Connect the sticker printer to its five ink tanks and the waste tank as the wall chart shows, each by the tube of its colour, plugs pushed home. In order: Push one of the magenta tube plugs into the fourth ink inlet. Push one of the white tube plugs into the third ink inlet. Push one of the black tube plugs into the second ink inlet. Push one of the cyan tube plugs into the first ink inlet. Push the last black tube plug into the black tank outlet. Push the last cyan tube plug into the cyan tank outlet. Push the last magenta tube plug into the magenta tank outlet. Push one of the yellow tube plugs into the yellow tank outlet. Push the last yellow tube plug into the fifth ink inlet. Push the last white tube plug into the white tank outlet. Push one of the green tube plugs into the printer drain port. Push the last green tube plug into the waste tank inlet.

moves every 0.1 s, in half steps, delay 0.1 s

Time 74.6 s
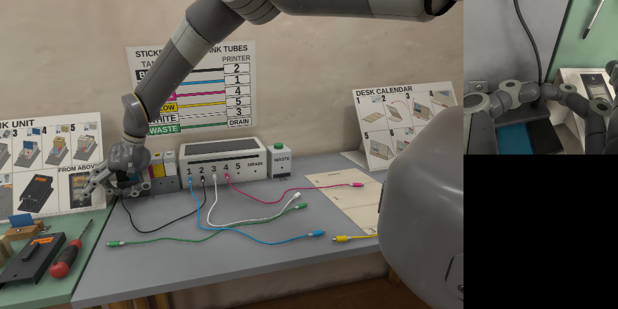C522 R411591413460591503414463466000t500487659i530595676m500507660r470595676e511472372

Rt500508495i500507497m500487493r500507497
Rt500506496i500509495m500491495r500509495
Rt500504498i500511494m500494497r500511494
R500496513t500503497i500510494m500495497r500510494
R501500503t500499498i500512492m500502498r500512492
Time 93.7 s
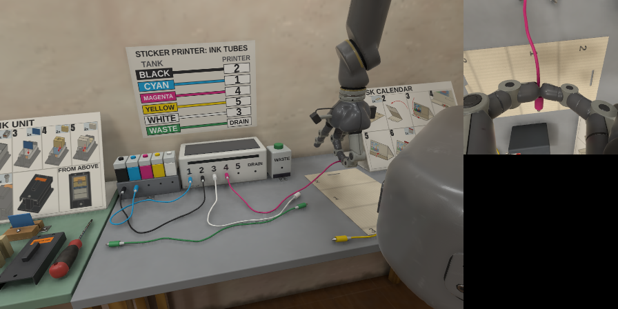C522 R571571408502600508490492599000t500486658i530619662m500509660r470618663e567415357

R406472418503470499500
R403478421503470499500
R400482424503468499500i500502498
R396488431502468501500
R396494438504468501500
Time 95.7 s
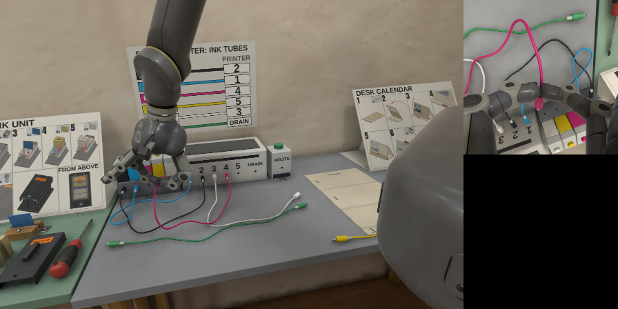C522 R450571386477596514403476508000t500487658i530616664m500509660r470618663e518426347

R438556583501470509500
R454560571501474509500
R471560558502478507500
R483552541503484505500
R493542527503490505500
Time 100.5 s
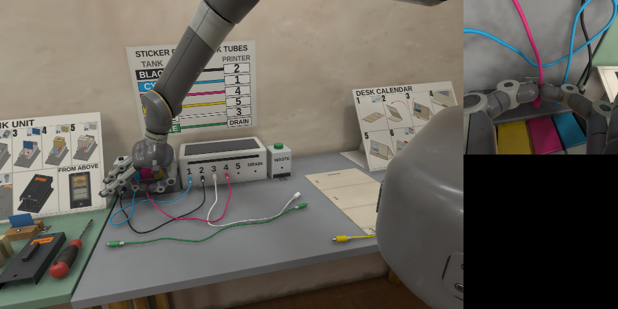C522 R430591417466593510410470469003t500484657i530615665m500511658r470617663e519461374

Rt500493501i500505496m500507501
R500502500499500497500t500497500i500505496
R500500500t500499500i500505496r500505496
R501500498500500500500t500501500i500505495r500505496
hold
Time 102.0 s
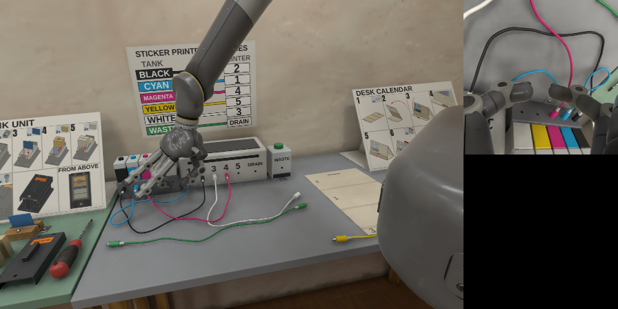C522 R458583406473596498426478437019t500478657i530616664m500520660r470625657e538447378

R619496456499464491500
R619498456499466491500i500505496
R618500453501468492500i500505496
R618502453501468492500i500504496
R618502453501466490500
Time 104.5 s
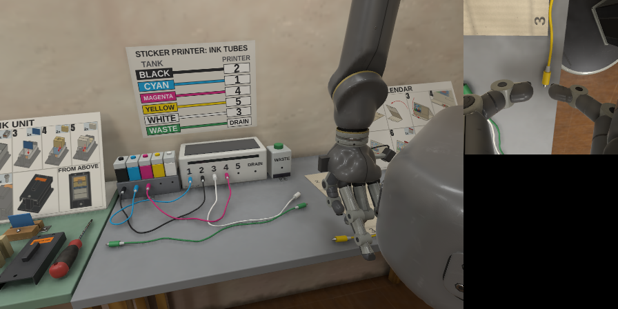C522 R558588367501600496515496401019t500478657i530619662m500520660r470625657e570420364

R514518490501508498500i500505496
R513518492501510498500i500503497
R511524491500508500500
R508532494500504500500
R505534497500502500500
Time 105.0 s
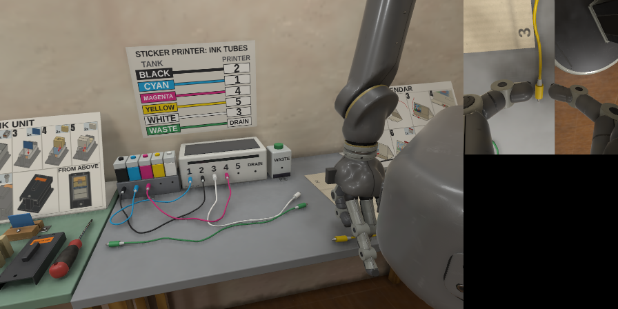C522 R561594364501600496507496400019t500478657i530624658m500520660r470625657e579427370

R500526500
R500516500t500505500m500495500
R500510500
hold
Rt500503500m500495500
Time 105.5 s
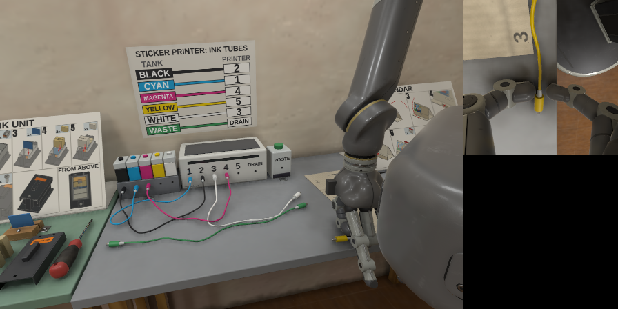C522 R562600364501600496507496400012t500482658i530624657m500516660r470625657e585435375

Rt500503500m500495500
Rt500503500
Rt500504500m500495500
Rt500504500m500495500
Rt500504500
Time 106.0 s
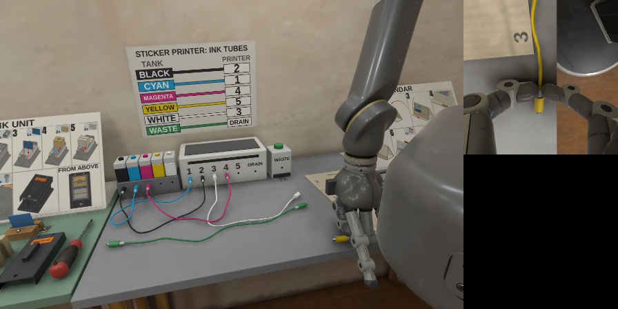C522 R562600364501600496506496400001t500486658i530624657m500510660r470625657e585435375

R499496502t500502499m500496498r500499501
R500486506t500503498i500497503m500494497r500497502
R499474510i500495504r500497503
R496466513500502500500t500503498i500494505r500496503
R495462515i500497502r500495504
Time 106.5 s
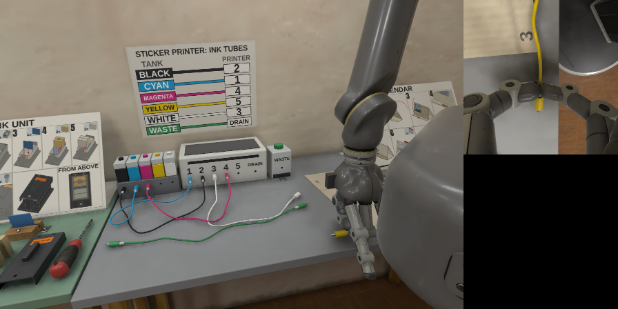C522 R562596366501600496506496400000t500487658i530621660m500509660r470623659e582431373

R495466517i500497502r500497502e438458465
R494472513500502500500e489474475
R495478509500504500500
R496478507
R494478506497502501500
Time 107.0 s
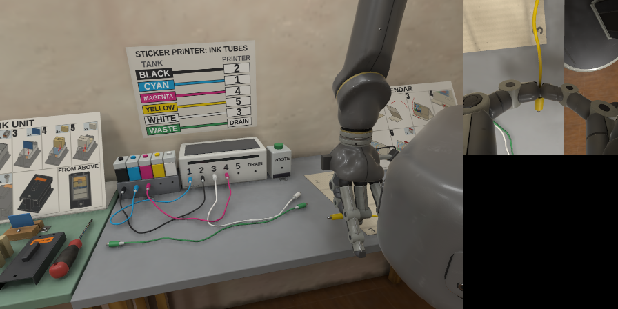C522 R560587370501600497504497400000t500487658i530617663m500509660r470614666e574421365

R494478506497504501500e533488481
R496478507
R491476508500504500500
R472454510497510501500
R448428513497516501500
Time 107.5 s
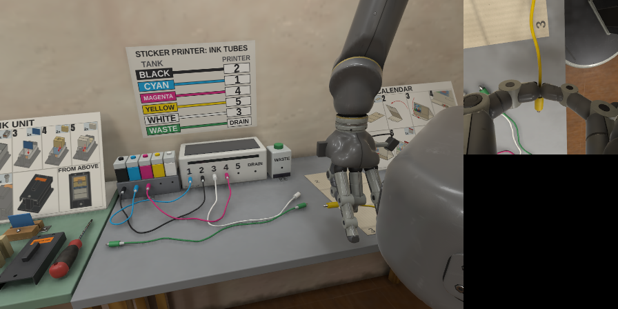C522 R558580372500600496500496400000t500487658i530617663m500509660r470614666e582418359

R426420510495520503500e499462449
R407426502494524505500
R392438497494526505500
R387450491494526505500
R380462487494526505500
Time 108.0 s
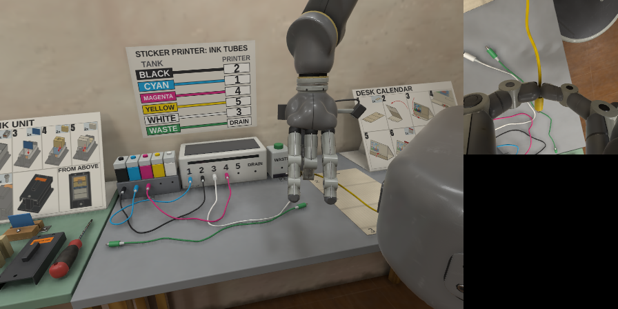C522 R534561372497600492479492403000t500487658i530617663m500509660r470614666e580409347

R378472482494528506500
R376482480494530506500
R378492482496532507500
R376498488496532507500
R373500496496534507500
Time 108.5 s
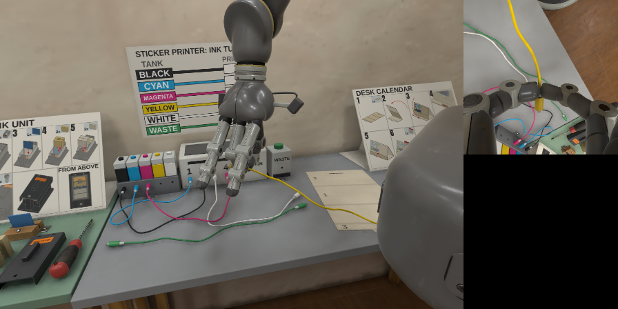C522 R500555367490599490453486413000t500487658i530617663m500509660r470614666e566409349

R376502509497536510500
R379502525499538510500
R387508544499538510500
R396514563499536510500
R408526578499536510500
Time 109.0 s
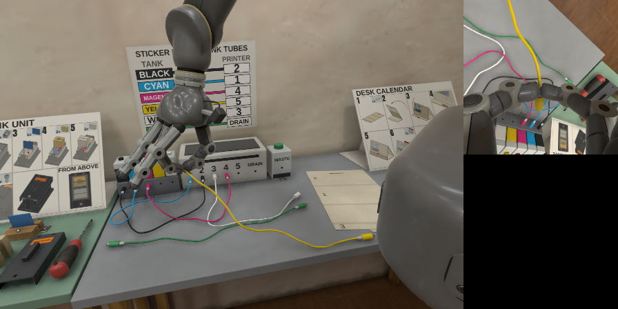C522 R467556373480598492427479435000t500487658i530617663m500509660r470614666e548417356

R418538587499536508500
R430552589501534509500
R442564591503532509500
R456574587503530509500
R466582580504526508500
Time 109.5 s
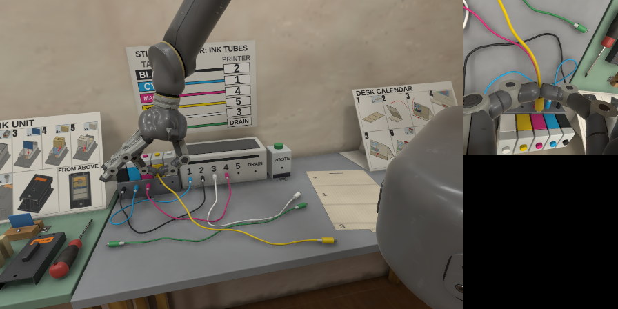C522 R446569396471596499412473461000t500487658i530617663m500509660r470614666e534434366

R478582564505522506500
R485576548505516506500
R492564533505512504500
R499554523503508503500
R500534513
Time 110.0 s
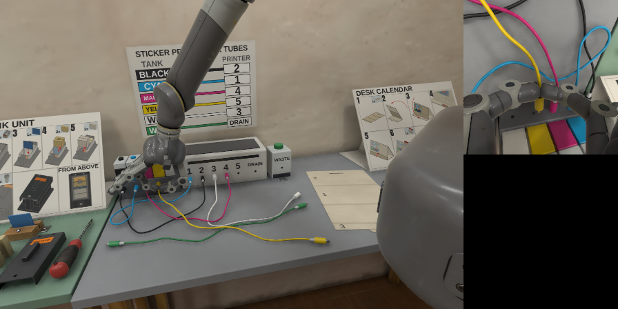C522 R441589410468595505408470476000t500487658i530617663m500509660r470614666e524452373

R502514507502502501500
hold
hold
hold
R501498503498500499500
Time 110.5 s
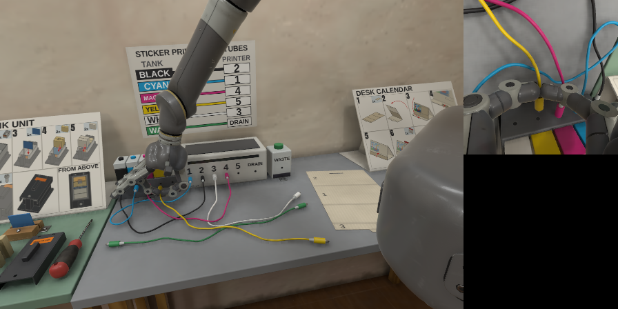C522 R441592411468594506407470477000t500487658i530617663m500509660r470614666e523455374

R500496506494500500500
R499494510492500499500
R500496513492500499500
R499496510492498499500
R501494511492498499500
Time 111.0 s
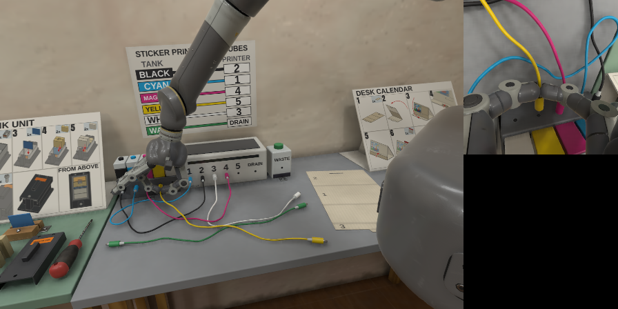C522 R441591413468595500407469479000t500487658i530617663m500509660r470614666e526458377

R498496512494500498500
R497502510
R496504507
R498504508
R499504510
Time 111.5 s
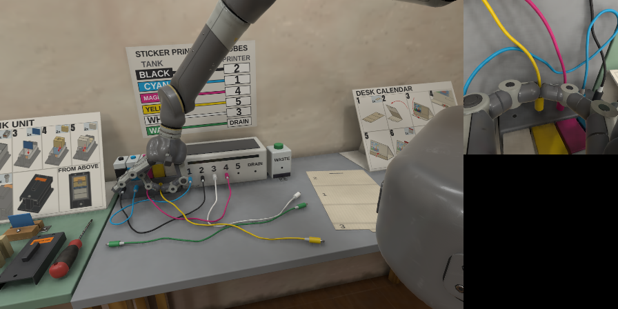C522 R440591416469595497407469479000t500487658i530617663m500509660r470614666e526461379

R499502510
R496498511502498501500
R496496511506496502500t500504497i500498502m500493496r500505496
R496498511508492502500
R496496513508490502500t500506497i500497503m500492495r500504497
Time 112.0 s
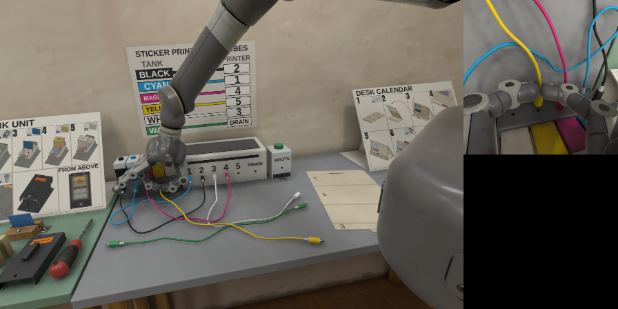C522 R439591417469595498408469476000t500486658i530616664m500509660r470615665e526463379

R497496516508492502500
R496494520510492503500t500507496i500498502m500490495r500501499
R495494522i500500499m500490494
R494492525
R493492527t500508495i500502499m500488493r500498502
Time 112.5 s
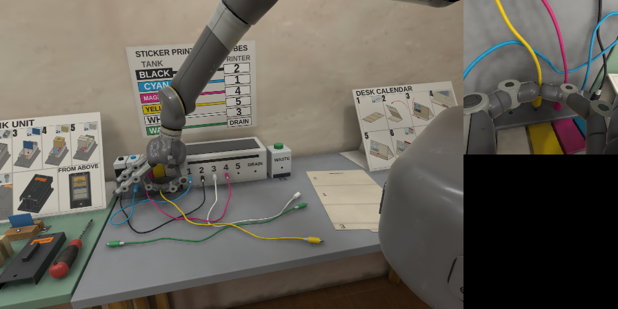C522 R439591417468595500410469470000t500486659i530613667m500508660r470617664e526462379

R499502502500500500500t500509495r500496503
R499500502502500501500
R499500502502498501500t500510494i500500499m500486492
Rt500510494i500497502m500485491r500498501
R499498504i500495504r500497502
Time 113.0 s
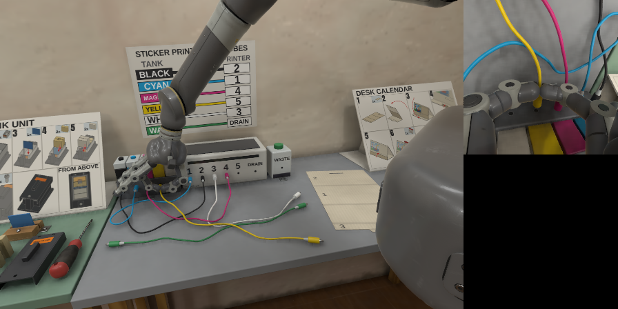C522 R440591417468595500410469469000t500486659i530614665m500508660r470613667e526462379

Rt500511493i500493505m500484490r500497502
Ri500496503m500483489r500496503
Rt500512493i500500499r500496502
R501498496504500501500t500512492i500499500m500482488
R503498484
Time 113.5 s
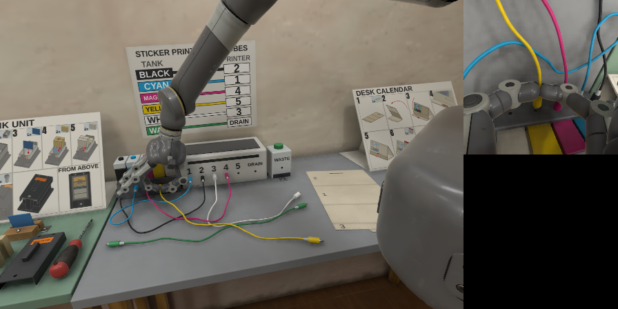C522 R439591417468595500410469469000t500487659i530609669m500508660r470607670e526462379

R502496475504506501500t500513492i500494504m500481487r500495502
R501494477506516502500i500493504m500480487r500494503
R500494485506516502500
R500498494502508501500t500514491m500479486r500496502
R500500500i500496502m500478485r500496502
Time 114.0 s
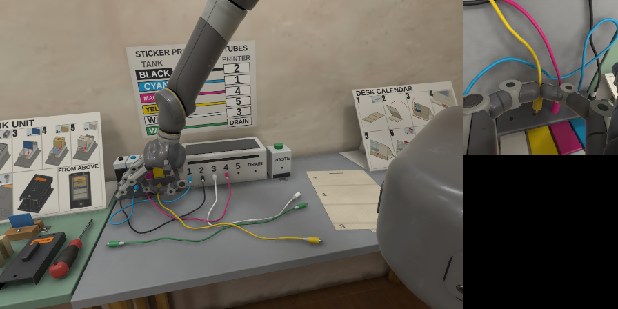C522 R440590412467594508408469476000t500487658i530602673m500508660r470601673e523455374

Rt500515490i500496502m500477484
Ri500495502r500497502
hold
Ri500497501m500476483r500497501
R501500504492496499500
